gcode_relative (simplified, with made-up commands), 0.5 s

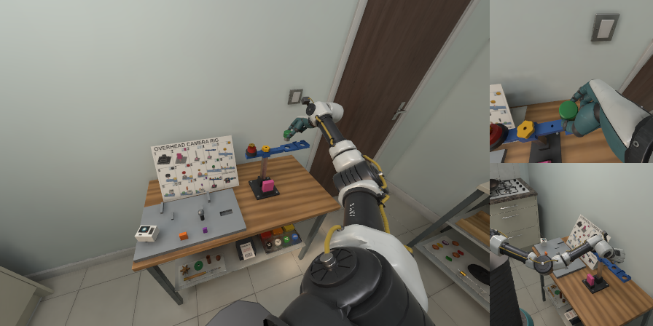R 481 -720 334, 44 36 -82, 64 -76 0, 22, tips 15 20 124, 15 70 125, 6 45 63, -10 43 56, -22 42 51. Base. Head -41 36. Camera 72 -65 710, 59 -53 -61, -66 -75 2

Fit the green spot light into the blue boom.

G91 G1 X-4.3 Y-10.8 Z-29.5 A0.3 B0.1 C-1.5 S7.0
